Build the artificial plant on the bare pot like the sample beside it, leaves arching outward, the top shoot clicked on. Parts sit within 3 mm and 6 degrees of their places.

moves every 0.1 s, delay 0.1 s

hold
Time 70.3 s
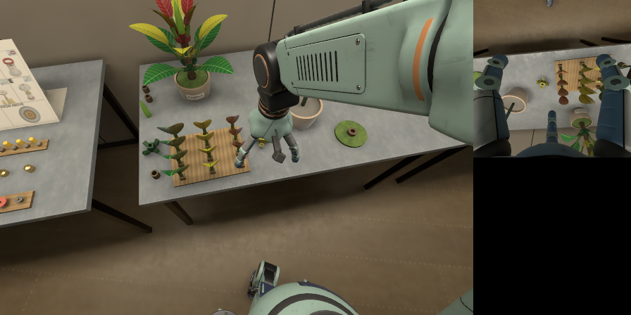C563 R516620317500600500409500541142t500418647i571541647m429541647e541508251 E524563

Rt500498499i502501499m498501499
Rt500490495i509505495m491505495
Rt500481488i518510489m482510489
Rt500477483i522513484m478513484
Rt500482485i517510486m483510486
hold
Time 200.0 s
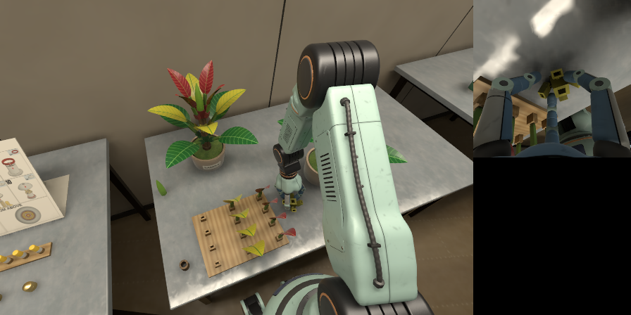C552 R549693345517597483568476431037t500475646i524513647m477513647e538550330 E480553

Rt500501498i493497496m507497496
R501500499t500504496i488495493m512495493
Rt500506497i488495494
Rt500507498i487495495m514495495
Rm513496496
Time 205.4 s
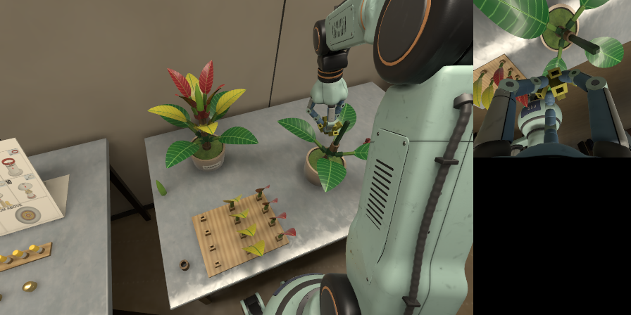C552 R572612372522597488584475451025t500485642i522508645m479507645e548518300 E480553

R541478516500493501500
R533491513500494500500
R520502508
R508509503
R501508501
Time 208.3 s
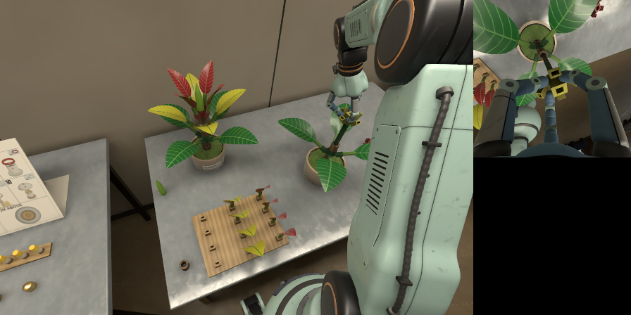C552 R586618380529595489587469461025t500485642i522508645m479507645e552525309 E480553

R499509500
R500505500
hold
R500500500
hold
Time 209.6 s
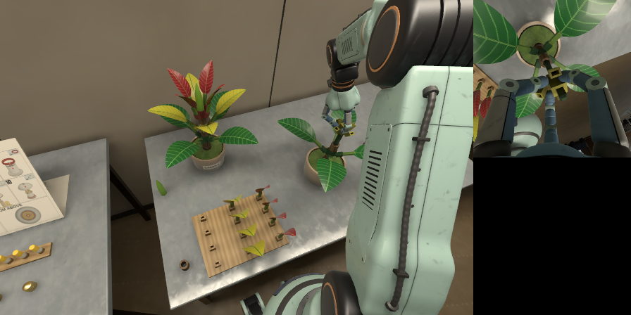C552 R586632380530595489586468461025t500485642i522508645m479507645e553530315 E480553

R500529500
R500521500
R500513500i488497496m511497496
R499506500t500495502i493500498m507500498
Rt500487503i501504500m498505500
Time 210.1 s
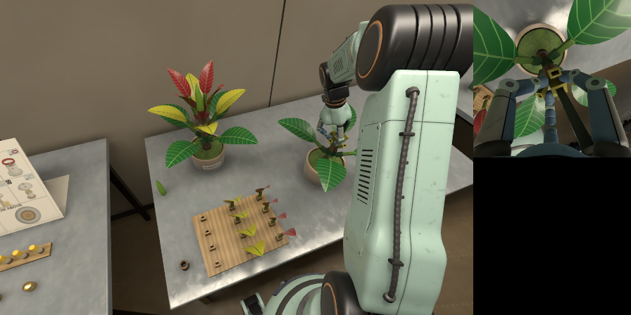C552 R586644380530595489586468461025t500485642i522507645m479507645e553534319 E480553

R499503501t500483504i507508502m492508502
Rt500486503i507508502m491509502
Rt500492501i507508501m491509501
R499500500i503505500m496505500
Ri501502500m499502500
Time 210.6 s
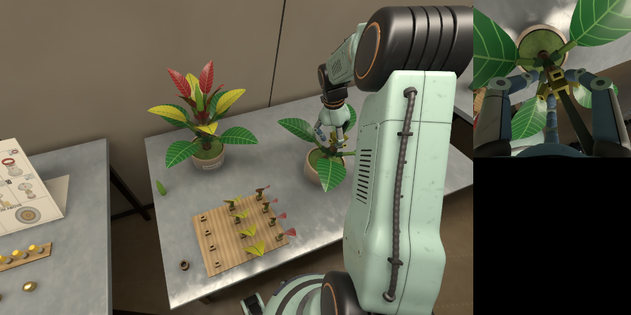C552 R585645380530595489586468461052t500466647i530517647m470517647e553534319 E480553

Rm501499500
Ri499499500
Rm501499500
R500498500
R496488501
R490477502500499500500t500504500i496497500m504498500
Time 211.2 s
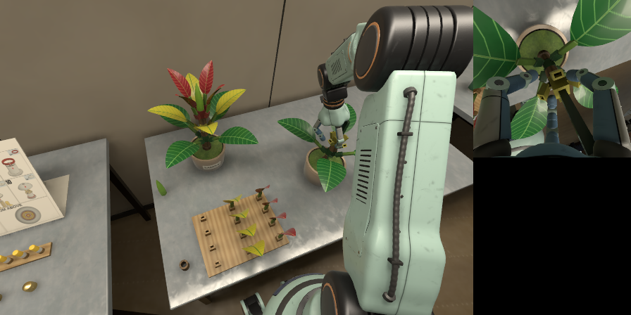C552 R585644380530595489587468461052t500466646i529517647m471517646e552533318 E480553

R477470500500495501500
R464470497499490503500t500510500i491495500m509495500
R452474491499487504500t500501500i498499500m502499500
R444479485499485504500t500505499i493496498m506496498
R442483479499484504500t500504500i495497500m504498500
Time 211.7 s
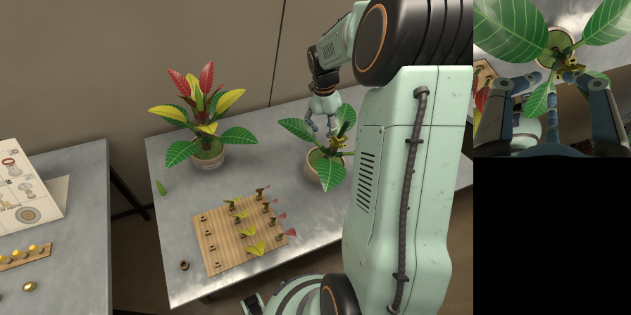C552 R567630378527596493593472475038t500472646i523513647m477514646e544523307 E480553

R442485476498484504500t500510500i496498500
R445487475498486504500t500503501i497498501m502499501
R449489476499487504500t500504500i496498500m503498500
R457491479499489504500t500502500m504498500
R465493482499491503500t500504499i497498499m503498499
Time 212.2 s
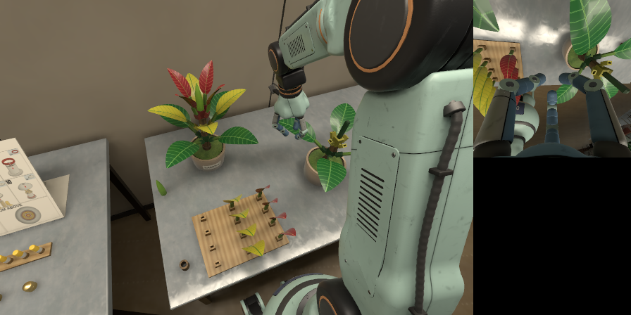C552 R537622366522597499597478502025t500480647i517510647m481511646e536515294 E480553

R477496488499494502500t500502500i499499500m502499500
R486497493499497502500t500503499i495497498m504497498
R494499497499499501500t500499500i501500500m499500500
Rt500503499i495497498m504497498
Rt500499501i502501501m499501501
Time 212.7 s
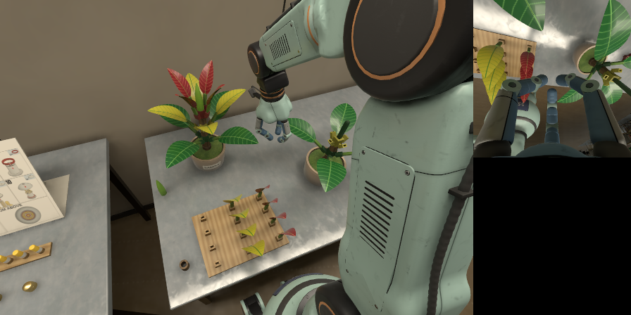C552 R528620361520598499597480510018t500483646i514508646m485509645e534513291 E480553

hold
hold
B499497500
B498492500
B497486500
B496481500
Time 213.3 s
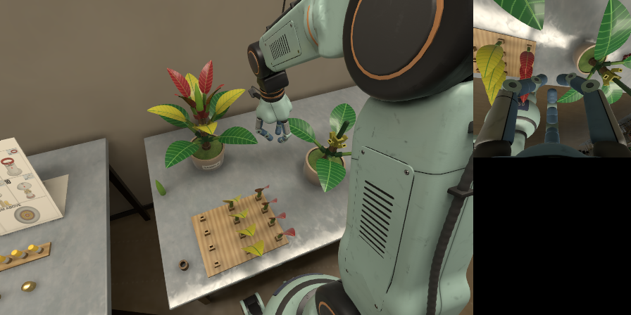C552 R529620361520598499597480510019t500482647i515509646m484509646e536513291 E480553

B495476500
B494472499
B493469499
B493467500
B493465500
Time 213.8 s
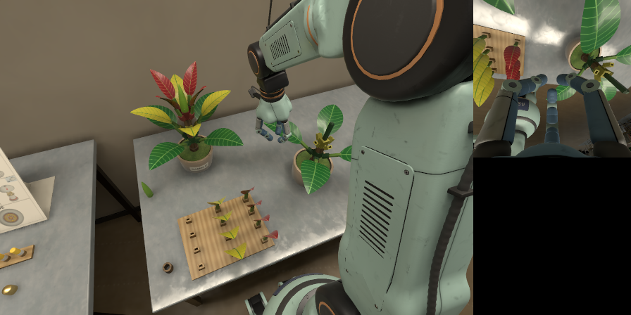C552 R528620361520598499597480510019t500482647i515509646m484509646e536513291 E480553

B492464499
B492464499
B492465500
B493467500
B493470500
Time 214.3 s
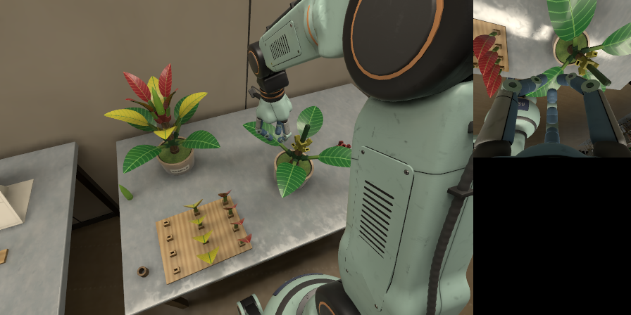C552 R528620361520598499598480510019t500482647i515509646m484509646e536513291 E480553

R499500500 B494474500
B495478500
B497483499
B498488499
B498493500
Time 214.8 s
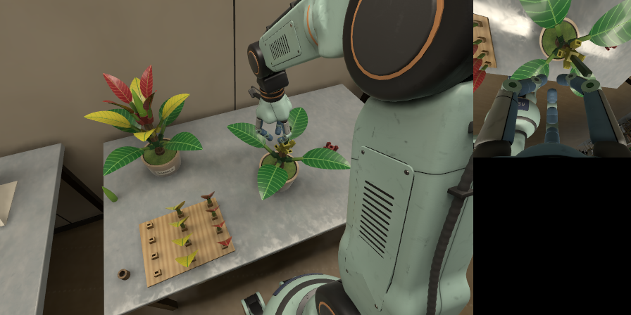C552 R528620361520598499598480510019t500482647i515509646m484509646e534513291 E480553

hold
hold
hold
hold
hold
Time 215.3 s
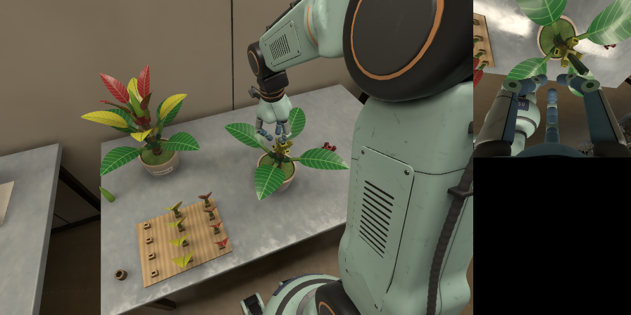C552 R528620361520598499597480510019t500482647i515509646m484509646e534513291 E480553

hold
hold
hold
R487504495500499499500
R472508488501497498500
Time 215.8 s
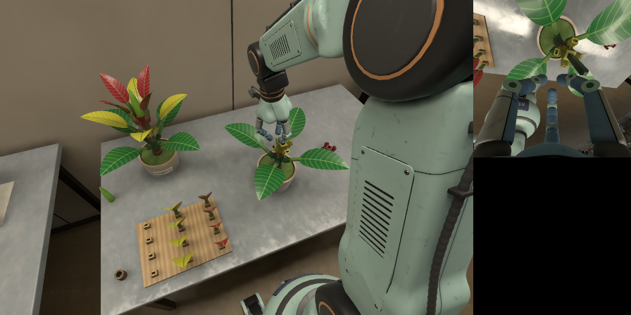C552 R526621360520598499597480511019t500482647i515509646m484509646e533514291 E480553

R457511482502495496500
R447514478502494495500
R442516476501494495500
R441517475501494495500
R441517475501495495500
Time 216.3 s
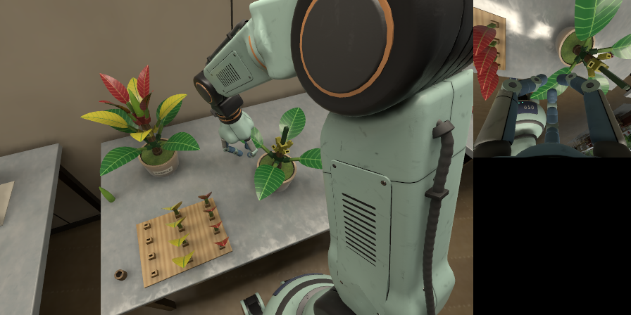C552 R499629349530595505593470520019t500482647i515509646m484509646e521516290 E480553

R442516476501495496500
R441517476501495496500
R441517477501495496500
R441518477501495496500
R442518477501495496500
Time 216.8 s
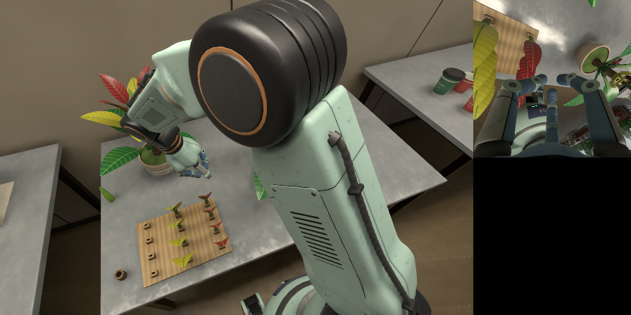C552 R467638337538592510588461528019t500482647i515509646m484509646e499527291 E480553

R443518477501496496500
R443519478501497496500
R442523478502497495500
R445527480502499494500
R451535483503502493500
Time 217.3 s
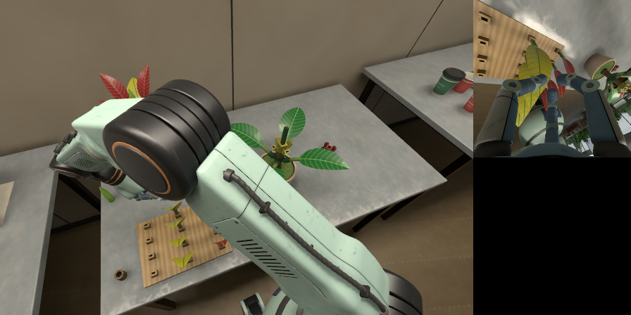C552 R436649325546587515582451531019t500482647i515509646m484509646e475549287 E480553

R462542488505506492500
R481549496507511491500
R499553503508513490500
R511547508507511492500
R514536509506508495500
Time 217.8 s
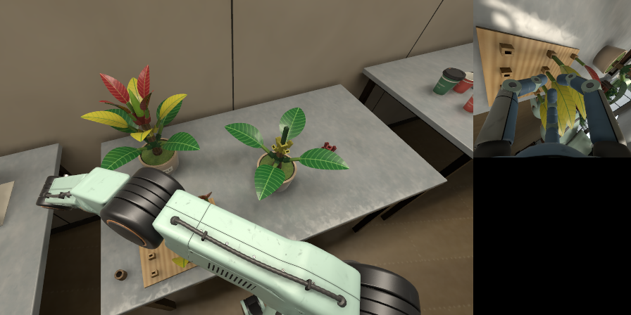C552 R428674323563576514575435511019t500482647i515509646m484509646e461587287 E480553

R512524507
R507514504501501499500
R504506502
hold
hold
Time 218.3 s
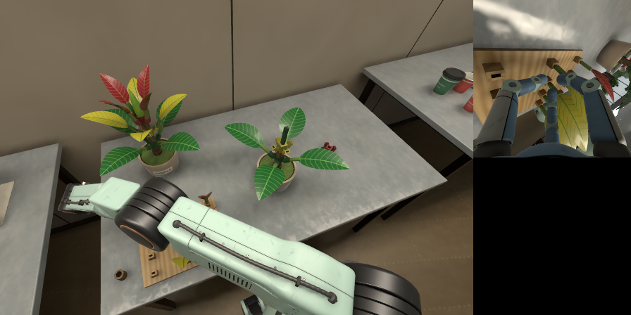C552 R432681325566574514574433506019t500482647i515509646m484509646e461592288 E480553

hold
hold
R510507506500499500500
R519514510499498501500
R520513510
R516509508499499500500t500505500i496498500m503498500
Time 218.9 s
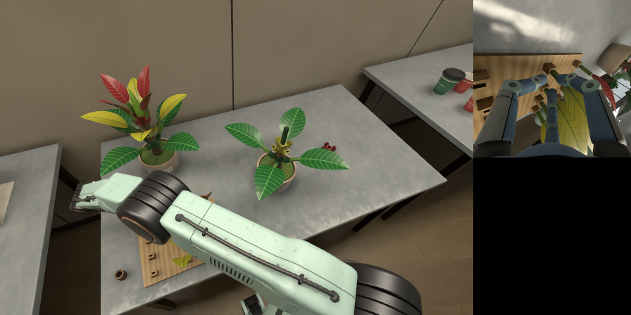C552 R438685329565575515575434508019t500482647i515509646m484509646e463589291 E480553

R510505505
R504502502t500505500i496498500m504498500
R501500501t500505500i496498500m504498500
Rt500505500i496498500m504498500
Rt500505500i496498500m504498500
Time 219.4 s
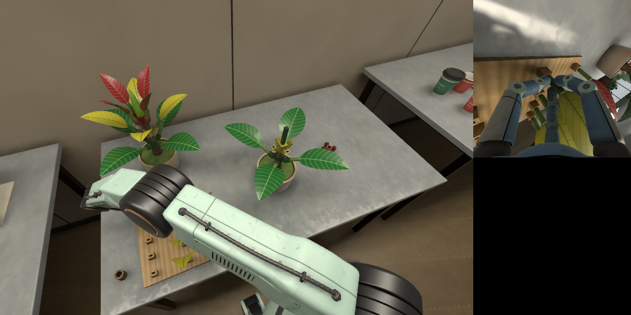C552 R441687330565575515574434508009t500489647i511506647m488507647e463588293 E480553

R501500500t500501499i498499499m502499499
Rt500504497i494496496m506496496
Rt500508495i489494493m511494493
R500500500t500510495i487494492m513493492
Rt500508496m512494493
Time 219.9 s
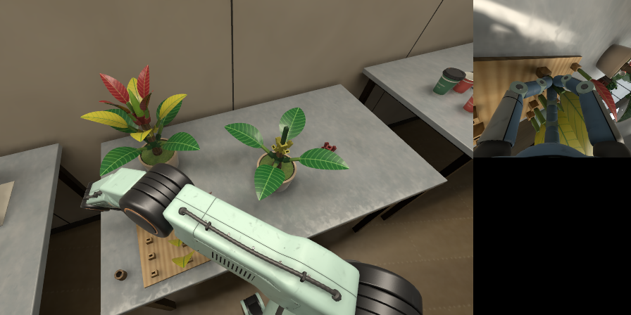C552 R441687330565575515574434508004t500492645i509504646m490505646e464588293 E480553

R500497500
R501487499
R503474499500499501500
R512462500499497503500
R522453500498495505500
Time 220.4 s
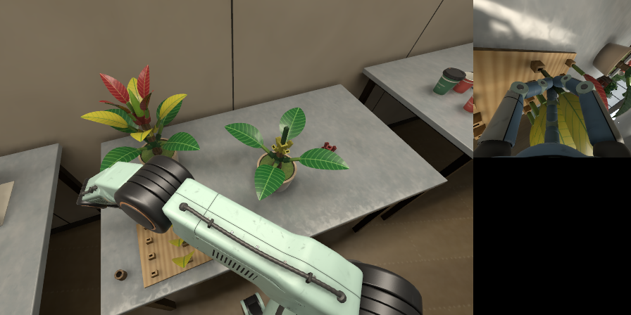C552 R444676330563576516576435510002t500494645i509504645m490505646e466575292 E480553

R530446500498494507500t500505498i488496494
R534444501497492508500i488497494m512495494
R537445502497491508500
R539446503497490509500m513495493
R543450505496488510500
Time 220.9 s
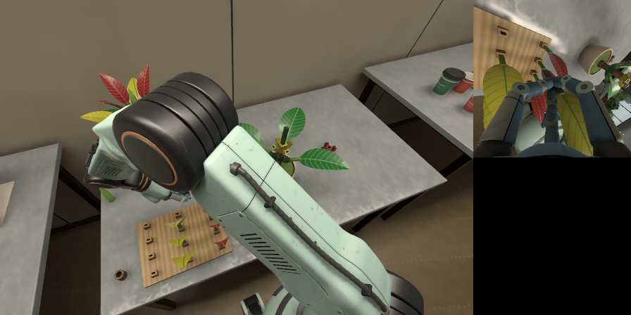C552 R462648330547586521582449526002t500494645i508504645m490505646e488535289 E480553

R548455508496485511500
R552465510497483512500
R554473512497481513500
R555483514498480513500
R554491515499479512500t500504498i487497494m513495493
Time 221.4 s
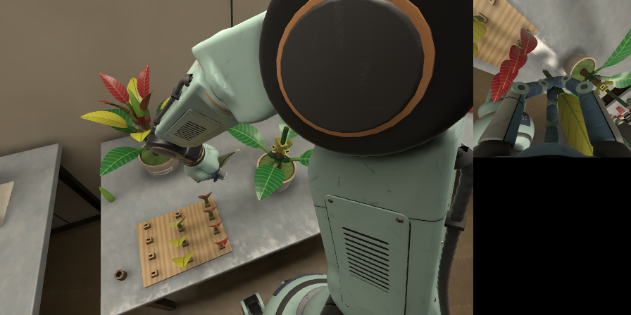C552 R489631336517595527578471555001t500494645i508504646m490505646e524510278 E480553

R548496514500481510500
R539498511501484509500i487497493
R532499510501486507500t500503498
R526499508502489505500m514495492
R521499507502491504500
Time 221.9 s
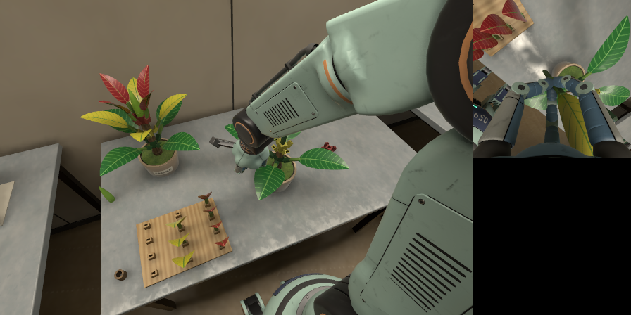C552 R508630342493595530564481575001t500494645i508504646m490505646e538506270 E480553

R518499505502492504500
R516500505501493503500
R516499505501493503500
R515499505502493503500i487498493
R515500504502494503500
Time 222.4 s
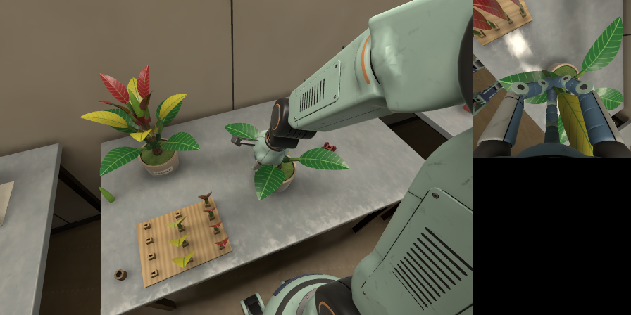C552 R517629345482593531555483582001t500494645i508504646m490505646e540505269 E480553

R517500505502493504500t500503499
R519500506503492504500
R521500508504491505500t500502499i486498493
R524500510504490506500m514496492
R530499515506488507500
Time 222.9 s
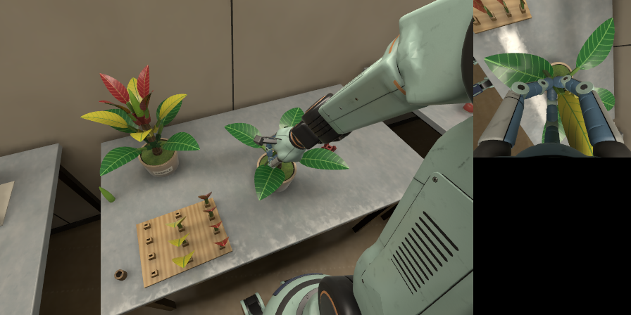C552 R528629348469590532544483588002t500494645i508505646m490505646e543506273 E480553

R536499521508485508500
R542500529511483510500i487498493m513496493
R545501535512482511500
R544501541514483511500m514496493
R538502541514485510500i486498493m514496492
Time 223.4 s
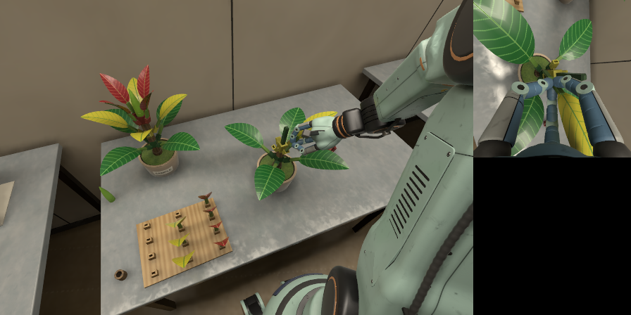C552 R549628365443574535520471594002t500494645i508505646m490505646e558515294 E480553

R527506536512488509500
R516511528510491507500
R505512515506495503500t500502499
R497511503
R495506498
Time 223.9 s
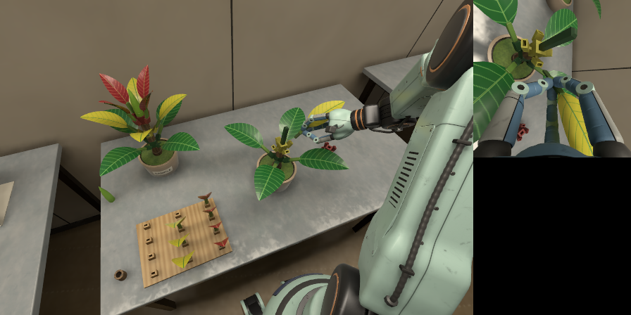C552 R556633377431563535510459591002t500494645i508505646m490505646e569527308 E480553

Rt500501499
hold
Rm514497492
R500500500500500501500
hold
